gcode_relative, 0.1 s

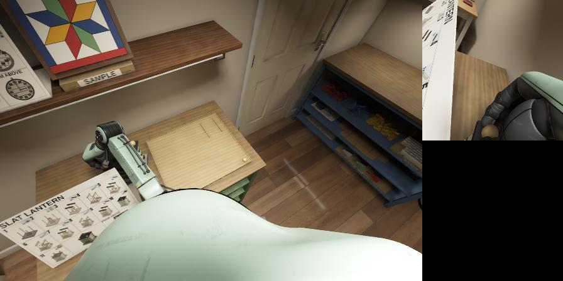R 595 325 191, 0 0 -100, 33 94 0, 14, tips 20 38 148, 31 71 151, 8 73 150, -13 52 67. Base. Camera 96 -22 936, 52 -18 -83, -33 -95 0

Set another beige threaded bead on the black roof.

G91 G1 X-0.5 Y0.1 Z0.3 A0.0 B0.0 C-7.5 S0.4
